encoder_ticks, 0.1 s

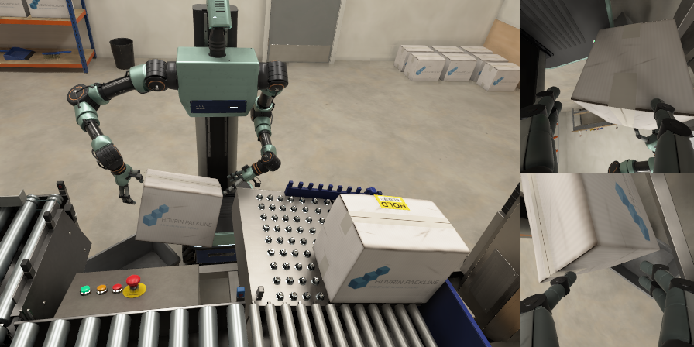R joints -26 70 121 79 -83 48, 272 -355 602, -23 24 -94, 90 -32 -31, 90, tips 0 -53 146, 12 54 147, -12 54 146. L joints -40 -4 120 -130 90 -27, 180 39 533, -7 -79 -60, 95 -25 21, 126, tips 0 72 147, 12 -74 147, -12 -74 147. Torso joints 470. Camera 1452 -63 1613, -77 15 -62, 14 99 7
1754,2840,3425,2943,1100,2591,90,0,-53,146,12,54,147,-12,54,146,1597,2008,3419,565,3070,1740,126,0,72,147,12,-74,147,-12,-74,147,470

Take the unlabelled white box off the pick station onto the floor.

1783,2827,3473,2920,1066,2698,100,0,-64,145,12,54,147,-12,54,147,1632,1971,3398,527,3136,1676,123,0,66,149,12,-74,147,-12,-74,147,470
